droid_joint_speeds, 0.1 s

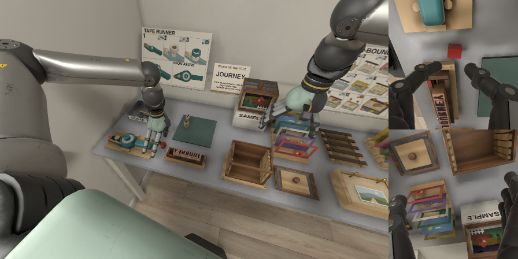R joints 121 20 -108 90 -84 29 67, 550 -104 259, 0 0 -100, 0 100 0, 126, tips 0 -75 145, 23 74 147, 0 74 147, -23 74 147. L joints 111 59 -122 112 -74 6 -40, 462 345 73, -3 0 -100, 100 0 -3, 30, tips 0 25 144, 23 -101 130, 0 -23 146, -23 -103 129. Torso joints 691. Base. Camera 127 34 616, 61 27 -75, 41 -91 0

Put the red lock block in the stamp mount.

[0.00, 0.00, 0.00, 0.00, 0.00, 0.00, 0.00, 0.00, 0.000, 0.000, 0.000, 0.000, 0.000, 0.000, 0.000, 0.000, 0.000, 0.000, 0.000, 0.000, -0.03, 0.01, 0.00, 0.01, 0.03, -0.06, 0.09, 0.76, 0.000, 0.000, 0.000, 0.000, 0.000, 0.000, 0.000, 0.000, 0.000, 0.000, 0.000, 0.000, 0.000, 0.000, 0.000, 0.00]
